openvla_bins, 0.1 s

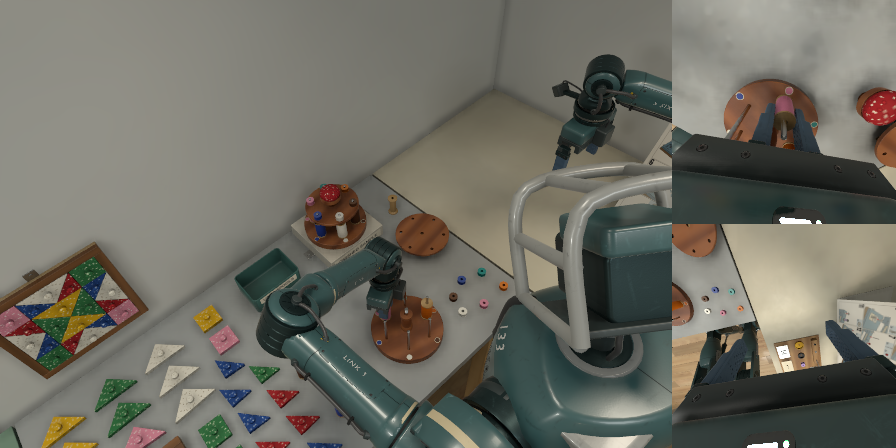R 501 -130 1054, 12 63 77, 77 -55 33, 110. L 115 194 1164, 11 63 77, 35 -75 57, 25. Base. Camera 1089, -12 -63 -77

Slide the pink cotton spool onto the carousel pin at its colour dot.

128 128 128 128 128 128 255 128 128 128 128 128 128 45 128 128 128
